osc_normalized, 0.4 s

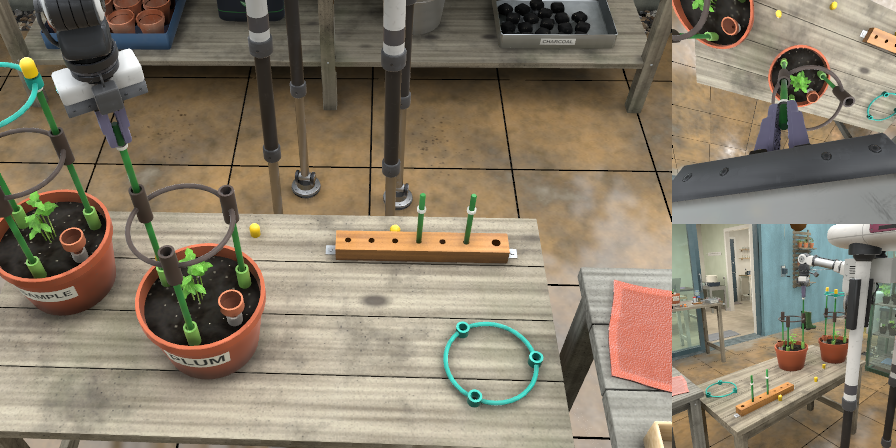R 790 -156 486, 0 0 -100, -63 78 0, 10. Base. Camera 1510 331 1218, -63 -15 -76, -20 98 -3

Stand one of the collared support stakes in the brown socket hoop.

[0.000, 0.000, 0.000, 0.000, 0.000, 0.000, 0.42, 0.000, 0.000, 0.000]
